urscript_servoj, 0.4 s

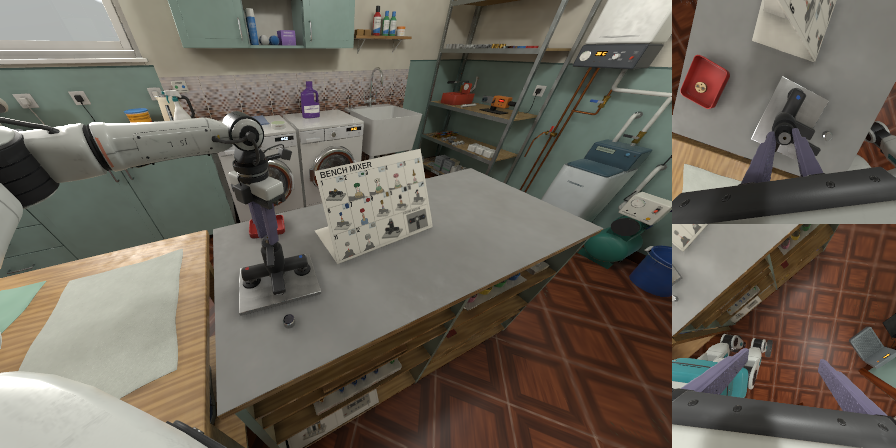R joints 10 132 23 108 -38 102 -150, 290 -332 431, 0 0 -100, 0 -100 0, 128. L joints 108 58 -109 91 -81 87 -164, 490 362 173, 0 0 -100, -24 -97 0, 31. Torso joints 371. Base. Head 22 38. Camera 150 33 553, 73 30 -61, 38 -93 0
servoj([0.1672, 2.3082, 0.4087, 1.8887, -0.6661, 1.7855, -2.6207]) # right
rq_move(0) # right
servoj([1.8852, 1.0201, -1.8952, 1.5801, -1.4108, 1.5209, -2.8600]) # left
rq_move(193) # left
set_torso([0.371])
set_base([0.000, 0.000, 0.0000])
set_head([0.3892, 0.6622])

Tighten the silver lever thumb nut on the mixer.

servoj([0.1667, 2.3097, 0.4099, 1.8858, -0.6649, 1.7873, -2.6216]) # right
servoj([1.9159, 1.0160, -1.9362, 1.5834, -1.3920, 1.5068, -2.4587]) # left
set_torso([0.370])
set_head([0.3869, 0.6618])
